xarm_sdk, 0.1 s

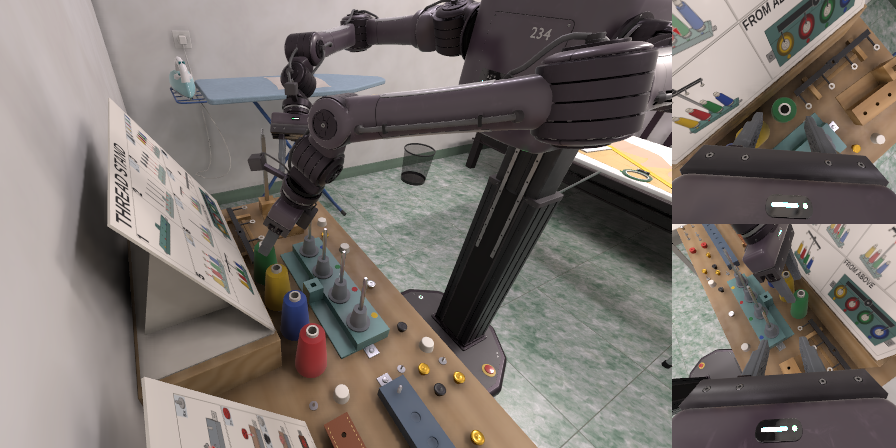R 513 -190 196, 31 59 -74, 89 -46 0, 43. L 615 -55 124, 30 -30 -91, -70 -71 0, 60. Base. Camera 766 429 539, -42 -69 -60, -88 48 7
right.set_servo_cartesian([513.5, -189.6, 196.5, 179.8, -41.9, 62.9])
right.set_gripper_position(335)
left.set_servo_cartesian([615.2, -55.2, 124.5, -180.0, -25.1, -44.7])
left.set_gripper_position(463)
base.move(0.0, 0.0, 0.0)

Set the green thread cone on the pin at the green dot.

right.set_servo_cartesian([513.4, -189.3, 196.5, 179.8, -41.9, 62.9])
left.set_servo_cartesian([618.1, -57.7, 117.6, -180.0, -25.1, -44.7])
base.move(-0.1, -0.2, 0.0)
